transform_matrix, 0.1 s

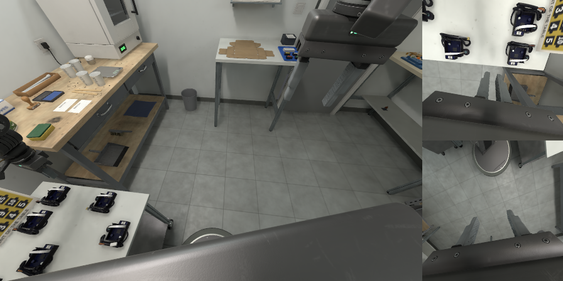R 330 -239 1307, 0 0 -100, 42 91 0, 62. L 493 612 909, -8 3 -100, 40 92 -1, 14. Base. Head -9 51. Camera 125 -12 1467, 62 -10 -78, -16 -99 0
right matrix: -0.907 0.420 -0.002 0.330 0.420 0.907 -0.001 -0.239 0.001 -0.002 -1.000 1.307; gripper: 0.062
left matrix: -0.914 0.396 -0.083 0.493 0.395 0.918 0.029 0.612 0.087 -0.006 -0.996 0.909; gripper: 0.014
base: 0.000 0.000 0.000
head: -0.166 0.895

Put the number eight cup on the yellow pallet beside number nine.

right matrix: -0.907 0.421 -0.003 0.330 0.421 0.907 -0.001 -0.240 0.002 -0.002 -1.000 1.307
left matrix: -0.937 0.340 -0.083 0.501 0.338 0.941 0.033 0.651 0.089 0.003 -0.996 0.875
head: -0.168 0.894
